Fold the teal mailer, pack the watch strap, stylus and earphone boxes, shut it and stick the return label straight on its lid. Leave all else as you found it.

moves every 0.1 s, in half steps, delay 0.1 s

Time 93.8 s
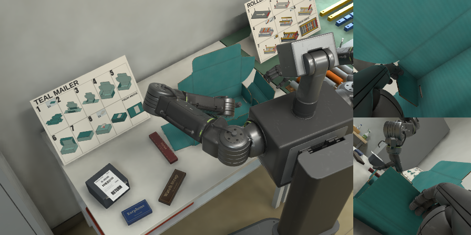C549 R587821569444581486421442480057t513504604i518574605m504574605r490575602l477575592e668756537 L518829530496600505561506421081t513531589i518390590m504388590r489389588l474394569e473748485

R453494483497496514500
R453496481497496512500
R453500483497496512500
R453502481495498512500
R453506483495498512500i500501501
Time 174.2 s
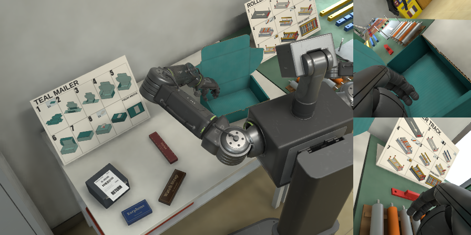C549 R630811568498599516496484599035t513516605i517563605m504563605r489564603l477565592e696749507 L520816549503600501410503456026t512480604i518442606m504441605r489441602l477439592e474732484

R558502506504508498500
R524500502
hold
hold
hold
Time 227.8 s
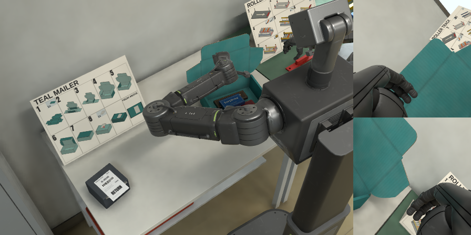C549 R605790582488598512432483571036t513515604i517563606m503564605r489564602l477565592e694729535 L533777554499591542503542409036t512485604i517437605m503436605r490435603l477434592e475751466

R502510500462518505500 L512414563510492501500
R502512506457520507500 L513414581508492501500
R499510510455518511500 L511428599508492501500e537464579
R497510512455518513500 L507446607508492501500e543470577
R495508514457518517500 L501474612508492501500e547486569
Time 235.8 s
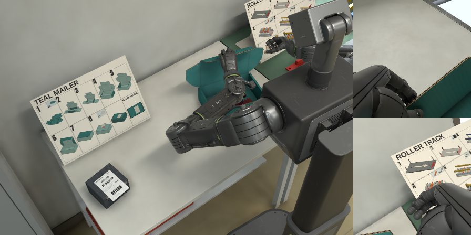C549 R586797602412546516518500598040t513513604i517565606m503566605r489566602l477568592e683757539 L539780572490547588505588453004t513469603i518453604m507452604r489454601l477455592e492777467

L512440447484500495500t500514501i500485500m499488500r500487501l500482500e470472494
L483446423485500485500t500515501i500484501m498486500r500484501l499483501e452470463
L444464412486498473500m498490500l500488500e439470428
L408488410488496463500t500506500r500493500l500494500e433468397
L389502414489494455500m498497500
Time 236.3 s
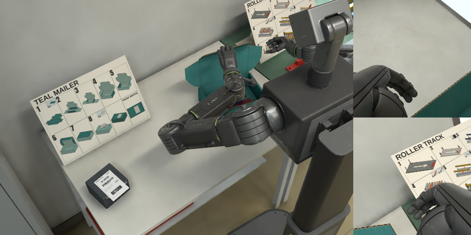C549 R586797602412546516517500598040t513513604i517565606m503566605r489566602l477568592e683757539 L536772561494556583512583445037t513485604i518435605m506436605r489436602l476434592e486773463

L385512424489494453500m498499500
L386520434489494451500
L391524449489494451500
L394530459489494451500e472456412
L400534471489494451500e479460430
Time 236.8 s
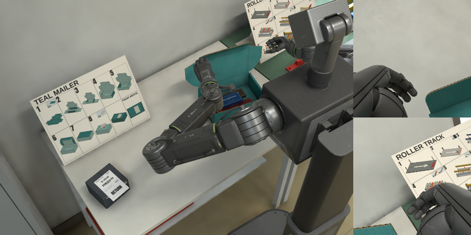C549 R586797602412546516518500598040t513513604i517565606m503566605r489566602l477568592e683757539 L514776548512561578541568440040t513487604i518434605m503434605r489434602l476433592e474764437

L405538482489494451500e484466445
L412540492491492451500e490476463
L422542503489492451500e495486480
L429544513489492451500e498494496
L438544522489494451500
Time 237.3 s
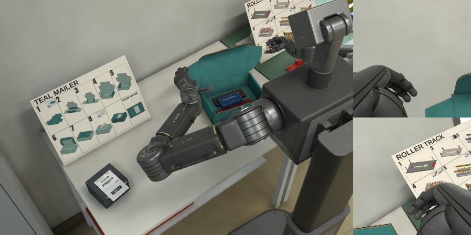C549 R586797602413546516518500598040t513513604i517565606m503566605r489566602l477568592e683757539 L499783546527560575561549438040t513487604i518434605m503434605r489434602l476433592e472760430

L448544533489494453500
L455544541489494453500
L467542550489494453500
L476540557489494451500
L490536565489494451500
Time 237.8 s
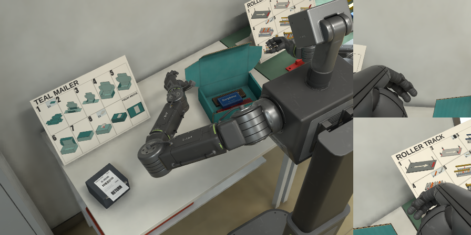C549 R586797602413546516518500598040t513513604i517565606m503566605r489566602l477568592e683757539 L489792555545553572576519438040t513487604i518434605m503434605r489434602l476433592e473761437

L499532568491494453500
L505520552492494467500
L504510530495496482500
hold
hold
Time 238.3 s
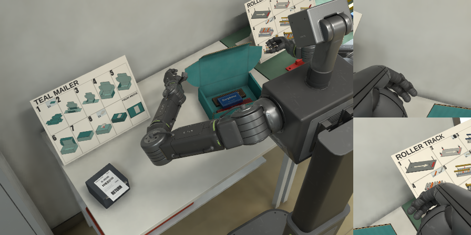C549 R586797603413546516518500598040t513513604i517565606m503566605r489566602l477568592e683757539 L490796564554546571580500440040t513487604i518434605m503434605r489434602l476433592e474762446

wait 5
L502500498
hold
hold
hold
R480498495500504502500t500503500i500496500m500498500r500497500l500499500 L507500511t500497500i500503500m500502500r500503500l500501500
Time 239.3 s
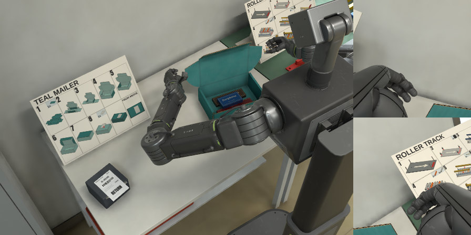C549 R586797602413546516518500598040t513513604i517565606m503566605r489566602l477568592e683757539 L490797565554546571580500440040t513487604i518434605m503434605r489434602l476433592e474762447

R458500491500506502500t500506500i500494500m500495500r500495500l500497500 L516500523t500495500i500505500m500505500r500505500l500503500
R441498484500506502500i500494500l500497500 L528500532502502500500r500505500
R437498480500506502500t500505500i500494500m500495500r500495500l500497500 L536498532t500496500i500505500m500505500r500505500l500503500e513510539
R453496483t500504500i500494500m500495500r500495500l500497500 L542496529t500497500i500502500m500501500l500504500e514510535
R473496488500502500500t500504500i500494500r500495500l500497500 L545496521t501483496i499509498m500504499e512510531
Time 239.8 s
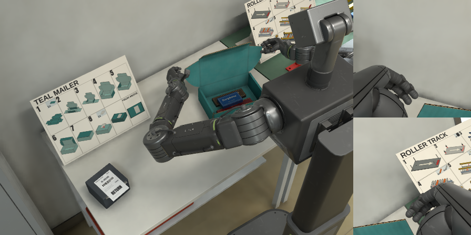C549 R577797601413545519521500598027t513519605i517557606m503560605r489559602l477564592e677764540 L494797569554546571579500439029t513482604i518440605m504440605r489440602l477436592e476764452

Rt500504500i500494500m500495500r500495500l500496500 L535496512t499500500i500501500m500500501
Rt500504500i500494500m500495500r500495500 Lt501489497i500507498m500504499
Rt500504500i500493500m500495500r500495500l500496500 Lt500507502i500496501m500500501
Rt500504500i500493499m500495500r501500500l500496500 Lt500502501i500500501m500502500r500503500l500503500
Rt500505500i500493499m500495500r500501500l500495500 Lt499501502i500501502m500504501r500505500l500505500
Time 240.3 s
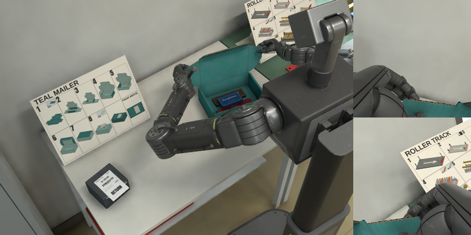C549 R575796600413545519521500598014t513525605i517549606m503553605r489553602l477559592e677764541 L499796572554546571579500439016t513473603i518446604m504443605r489441602l477439592e477765454

Rt500505500m500495500r500502500l500495500 Li500504500m500505500r500505500l500505500
Rt500505500i501500500m500495500l500494500 Lt500496500i500506500m500505500r500506500l500506500
Rt500500499i500501500m500495500l500494500 Lt500495500i500507500m500506500r500506500l500506500
R500500496m500495500l500494500 Lt500495500m500505500r500506500l500506500
Rt501517494i499491497m500496498r500497499l500491500 Lt500496500i500507500m500506500r500506500l500507500
